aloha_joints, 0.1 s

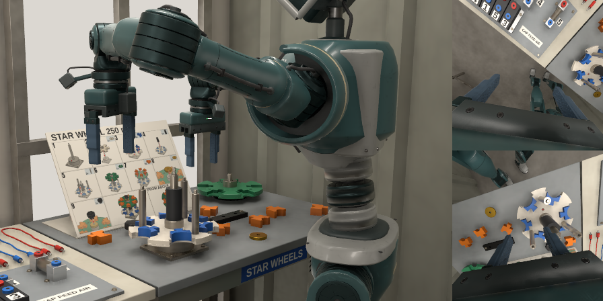R joints 87 34 -86 119 -91 93 -68, 365 -88 226, 1 0 -100, 45 89 0, 64. L joints 133 66 -123 118 -72 90 -133, 378 300 311, 0 0 -100, 1 -100 0, 110. Torso joints 492. Base. Camera -240 1282 527, 36 -91 -18, -93 -37 1
[2.326, 1.153, -2.141, 2.058, -1.256, 1.565, -2.315, 1.00, 1.525, 0.591, -1.498, 2.080, -1.590, 1.630, -1.185, 0.58, 0.492, 0.000, 0.000, 0.000]

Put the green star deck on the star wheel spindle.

[2.327, 1.153, -2.141, 2.058, -1.256, 1.565, -2.314, 1.00, 1.520, 0.785, -1.478, 2.099, -1.575, 1.641, -1.298, 0.58, 0.492, 0.000, 0.000, 0.000]
